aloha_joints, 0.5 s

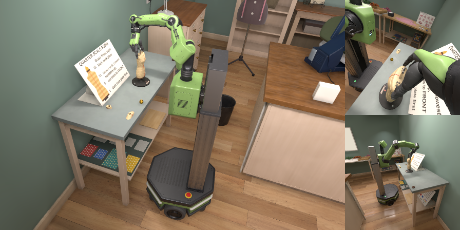R joints -23 141 76 96 91, 418 -335 1010, -29 4 -96, 12 99 0, 62, tips 16 -7 124, 15 95 126, 7 44 63, -11 43 56. Torso joints 455. Base. Camera -62 1213 1811, 11 -76 -64, -98 -19 6
[-0.408, 2.456, 1.322, 1.667, 1.590, 0.65, 0.016, -0.007, 0.124, 0.015, 0.095, 0.126, 0.007, 0.044, 0.063, -0.011, 0.043, 0.056, 0.455, 0.000, 0.000, 0.000]

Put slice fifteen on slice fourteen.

[-0.373, 2.525, 1.240, 1.692, 1.634, 0.74, 0.016, -0.012, 0.123, 0.015, 0.104, 0.124, 0.007, 0.044, 0.070, -0.010, 0.041, 0.062, 0.455, 0.000, 0.000, 0.000]
